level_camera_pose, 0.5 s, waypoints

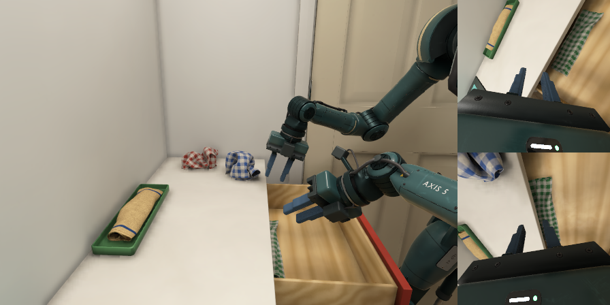R 139 357 850, -30 95 4, 95 30 -12, 36. L 142 334 582, -66 61 43, 74 64 23, 32. Base. Camera 1208, 0 32 95, 100 0 0
R535589462470595504595530488036 L535583396434561543574564523032 B500500500

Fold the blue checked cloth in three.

R529585467483598504598518488036 L533578393439546564577553535032
